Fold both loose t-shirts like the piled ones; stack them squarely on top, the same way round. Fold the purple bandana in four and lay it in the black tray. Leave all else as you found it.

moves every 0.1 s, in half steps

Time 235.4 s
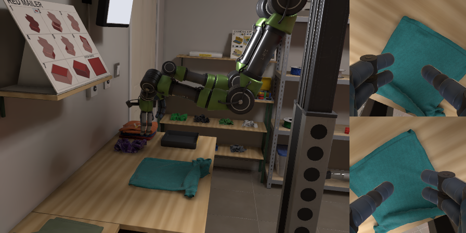C515 R482607631495600501558502581032t500475645i512524647m488524646e582561646 L473607576495600501469497595032t500525645i512476647m488476647e566561543

R450488495498528490500 L457488519498472490500
R464490495498520494500 L470490513498478492500
R478492497498512496500 L484494508
hold
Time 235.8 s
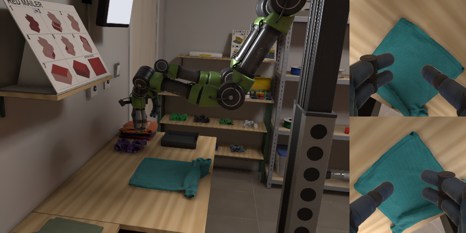C515 R475605630500600500568500573032t500475645i512524647m488524646e574558645 L467605579500600500457500590032t500525645i512476647m488476647e560559545

L500498502
R502498500
hold
hold
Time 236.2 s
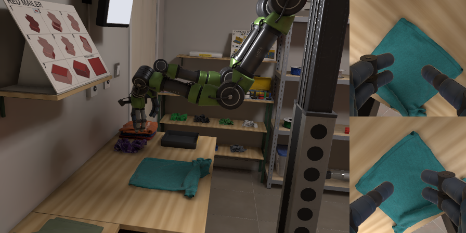C515 R475605630500600500569500572032t500475645i512524647m488524646e573557645 L467605579500600500456500590032t500525645i512476647m488476647e559558545

R502502500 L500500500
R502508500e498508500 L502508500e496508500
R502518500e498520500 L502518500e496520500
R502532500e498534500 L502532500e496534500
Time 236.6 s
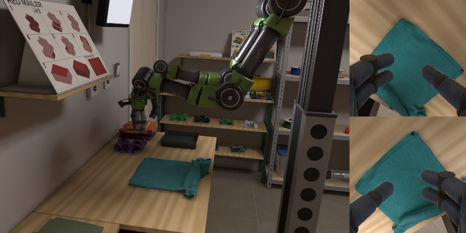C515 R475607630500600500569500572032t500475645i512524647m488524646e573558645 L467607579500600500456500590032t500525645i512476647m488476647e559559545

R502544500e498546500 L502544500e496546500
R502558500e498554500 L502558500e496552500
R502570500e498556500 L502568500e498556500
R502568500e498556500 L502566500e498556500
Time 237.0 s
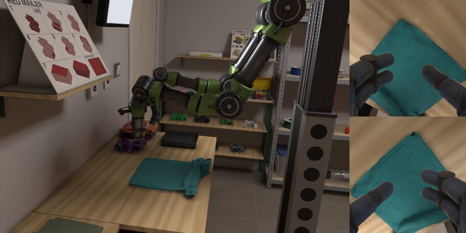C515 R475617630500600500569500572032t500475645i512524647m488524646e573566645 L467616579500600500456500590032t500525645i512476647m488476647e559567545

R502562500e498556500 L502562500e498556500
R502556500e498556500 L502558500e498556500
R504556500e498556500 L504558500e498556500
R502554500e498556500 L502554500e498556500
